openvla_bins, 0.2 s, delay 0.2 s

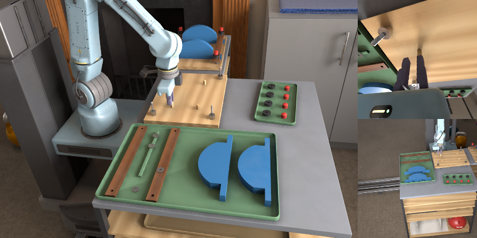R -28 -71 1132, 7 81 58, 20 -58 79, 16. Base. Camera 654, -6 -81 -58

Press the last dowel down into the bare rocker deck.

129 133 132 128 128 128 55 128 128 128
